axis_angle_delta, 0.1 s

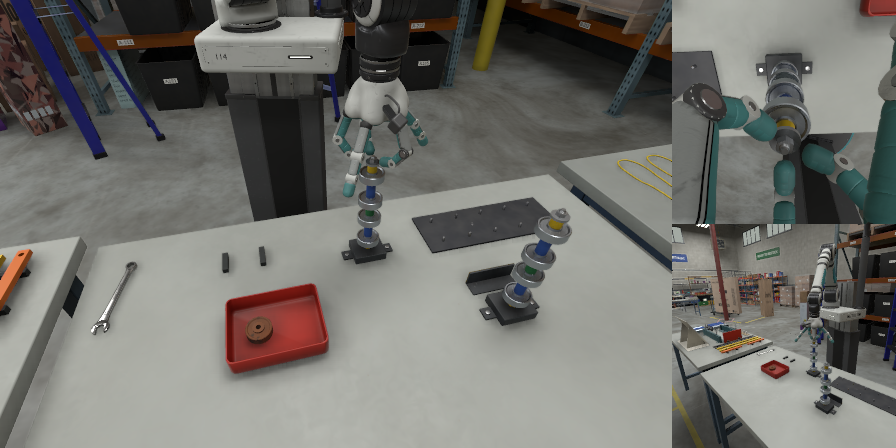R 454 300 239, 0 0 -100, -63 -78 0, 30, tips 0 -23 132, 108 -35 133, 14 18 133, -13 19 132, -106 -35 135. Base. Camera 999 274 575, -74 -6 -67, -7 100 -1

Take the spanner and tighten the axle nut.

position: 0.0 0.0 0.4; gripper: 3.0; thumb: 0.0 0.0 0.0; index: 0.4 -0.1 -0.3; middle: 0.1 0.0 0.0; ring: 0.0 0.0 0.0; little: -0.7 -0.2 -0.5
